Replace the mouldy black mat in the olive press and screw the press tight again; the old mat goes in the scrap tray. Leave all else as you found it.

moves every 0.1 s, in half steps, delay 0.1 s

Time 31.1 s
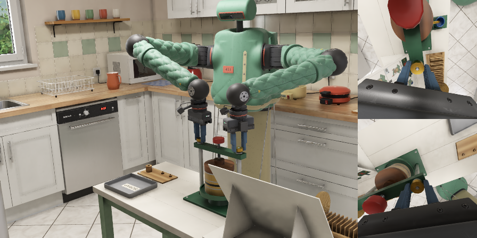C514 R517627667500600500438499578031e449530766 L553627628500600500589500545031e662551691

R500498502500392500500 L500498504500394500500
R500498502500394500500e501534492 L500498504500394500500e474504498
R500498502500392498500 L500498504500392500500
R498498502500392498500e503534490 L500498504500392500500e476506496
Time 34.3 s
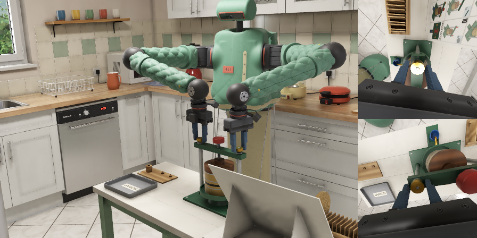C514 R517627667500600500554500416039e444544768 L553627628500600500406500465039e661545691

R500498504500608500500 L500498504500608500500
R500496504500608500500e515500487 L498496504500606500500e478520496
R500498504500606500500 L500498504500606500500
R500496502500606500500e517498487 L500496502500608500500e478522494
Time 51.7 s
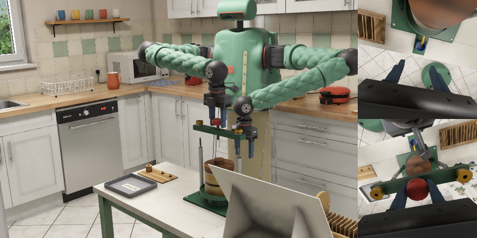C514 R534605649500600500567500426047e463536756 L564648671500600500433500574060e682552695

R421480596e415496560
R410496608e409504570
R410498608e412508574
R414496606e416506580
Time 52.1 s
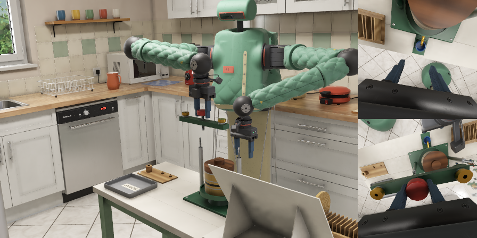C514 R516601671500600500567500426047e438532776 L564648671500600500433500574060e682552695

R416498604e424506581
R414498606e425510587
R414500606e429514591
R414514604e433524593
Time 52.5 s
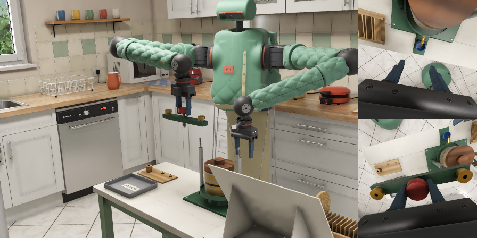C514 R497603693500600500567500426047e419532798 L564648671500600500432500574060e683552695

R418532600e441530590
R421554596e448538586
R427564589e456542579
R432574585e462544575
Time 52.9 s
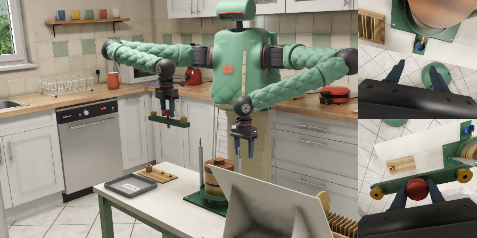C514 R479614714500600500567500426047e406539820 L564648671500600500432500574060e682552695

R436576584e466544576
R438572582e473542572
R436574582e475544574
R442578576e481542565
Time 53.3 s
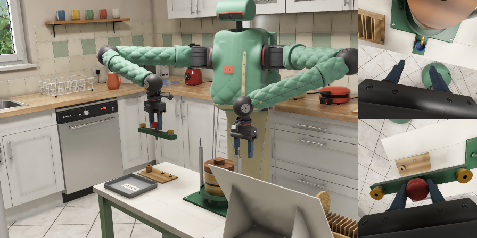C514 R464633732500600500567500426047e398548840 L564648671500600500433500574060e682552695

R449584568e488542551 Le486510495
R467588546e494540522
R482586525e501536492
R495566510e506530474
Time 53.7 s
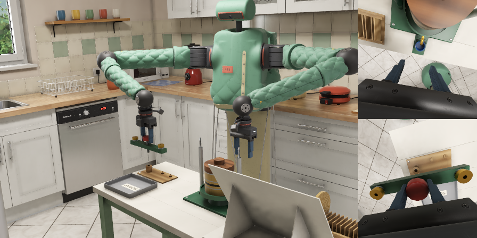C514 R453654744500600500567500426047e396557849 L564647671501600500432500574060e682553695

R502540502e504520478
R504510500e503508480
hold
hold
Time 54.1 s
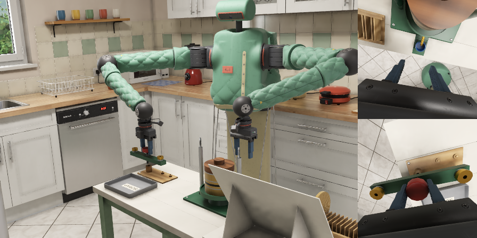C514 R453664744500600500567500426047e397559847 L564648671501600500433500574060e682553695

hold
hold
hold
R504488498
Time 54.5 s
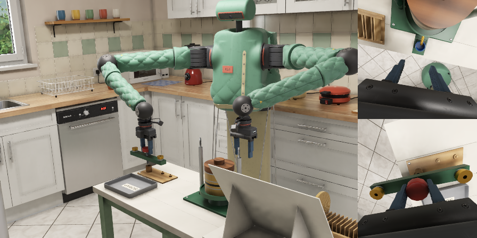C514 R453664745500600500567500426047e397559847 L564648671501600500433500574060e682553695

R506488498
hold
R504488500
hold
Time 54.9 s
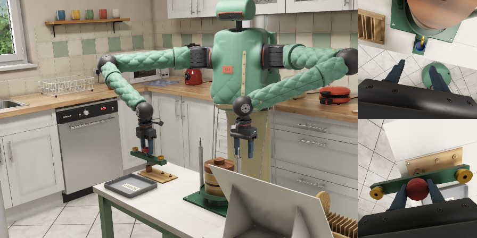C514 R453664744500600500567500426047e397559847 L564648671501600500433500574060e682553695

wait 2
R504492502
R506496502
R506500502
R504498502
